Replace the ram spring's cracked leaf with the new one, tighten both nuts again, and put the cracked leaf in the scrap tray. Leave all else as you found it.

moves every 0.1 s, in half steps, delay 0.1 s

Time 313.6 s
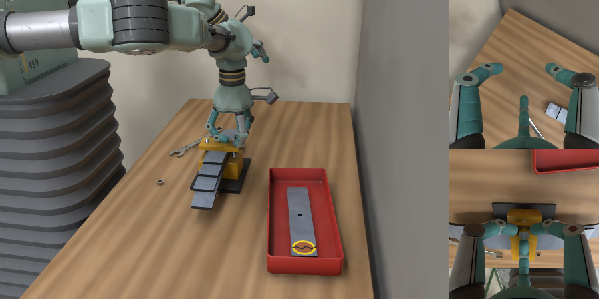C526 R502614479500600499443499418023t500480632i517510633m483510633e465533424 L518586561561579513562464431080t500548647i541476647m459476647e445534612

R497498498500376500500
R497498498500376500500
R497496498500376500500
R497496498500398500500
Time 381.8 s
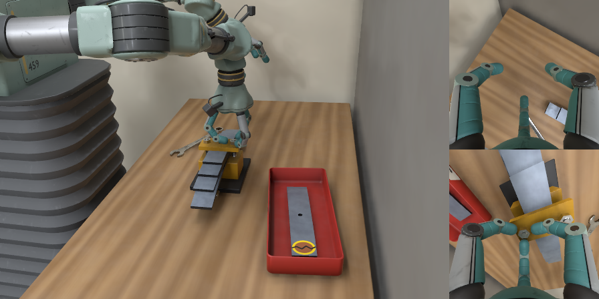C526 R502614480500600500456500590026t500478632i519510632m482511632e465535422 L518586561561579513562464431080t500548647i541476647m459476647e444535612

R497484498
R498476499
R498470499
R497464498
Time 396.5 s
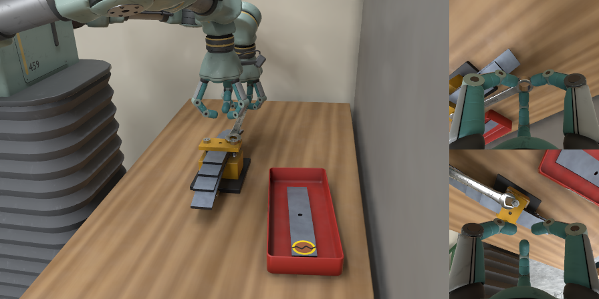C526 R496594472500600500480500402027t500478632i519511632m482511632e461515414 L510610529501600508525492596023t500520631i517490630m484490630e472551583

L489496491498494499500
L494496487
L497496486
L498496484500500500500
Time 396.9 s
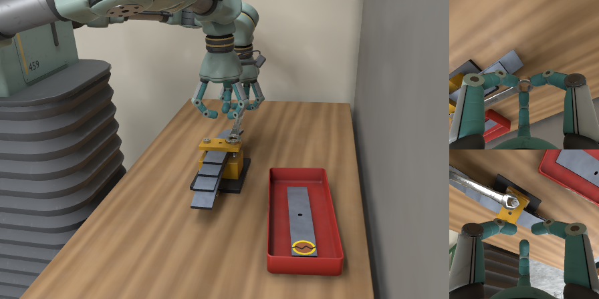C526 R496594472500600500480500402027t500478632i519511632m482511632e461515414 L509610527501600508521492597023t500520631i517490630m484490630e472551583

L498496484
hold
hold
hold
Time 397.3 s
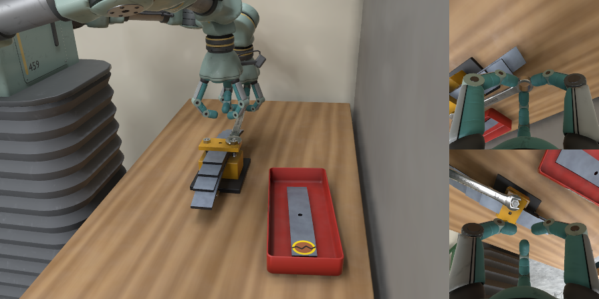C526 R496594472500600500480500402027t500478632i519511632m482511632e461515414 L509610525501600508521492597023t500521631i517490630m484490630e473551581

L506498494498506499500
L517500492500512500500
L528502490500520500500
L538502486500524500500
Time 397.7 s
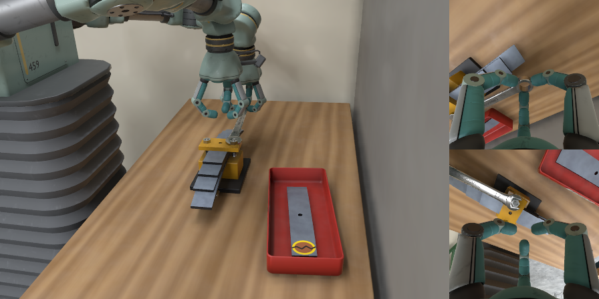C526 R496594472500600500480500402027t500478632i519511632m482511632e461515414 L511610525501600508525492596023t500521632i517491630m484491630e474551581

L541500484498528499500
L543498482498528499500
L535496482498526499500
L530496484499520497500
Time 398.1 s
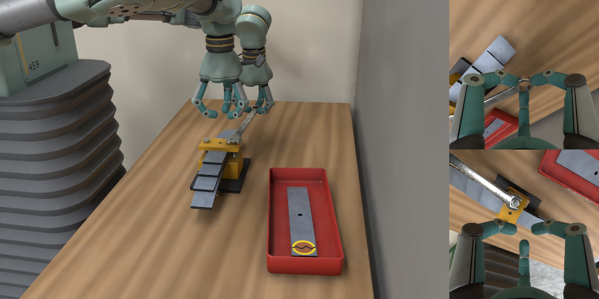C526 R496594472500600500480500402027t500478632i519511632m482511632e461515414 L518611523502600508540492591023t500521632i517491630m484491630e476550576

L518496488499512497500
hold
L501494496500502500500
hold
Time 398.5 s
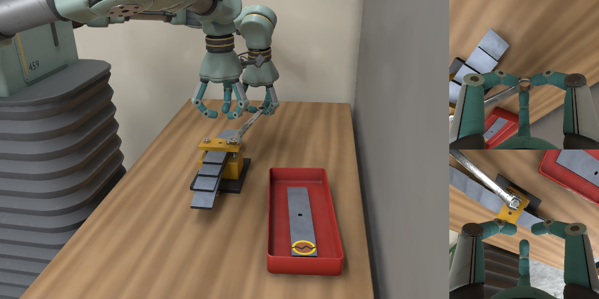C526 R496594472500600500480500402027t500478632i519511632m482511632e461515414 L521611522503600508546492588023t500521632i517491630m484491630e477550574

hold
L501496496t500488493i483509486m515509488
L504496493498504499500
L508496491498506499500
L509496489500508500500
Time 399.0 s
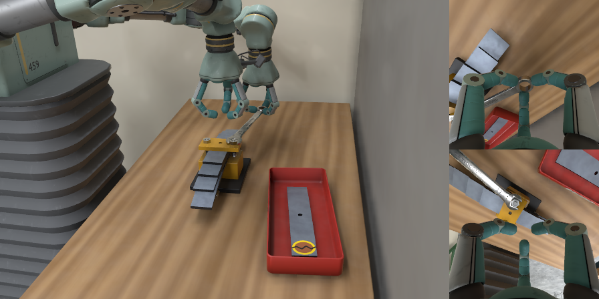C526 R496594472500600500480500402027t500478632i519511632m482511632e461515414 L521611522503600508547492588023t500521632i517491630m484491630e478550574

L511496490500508500500
L511494490500508500500
L511494490499508497500
L509494489499508497500
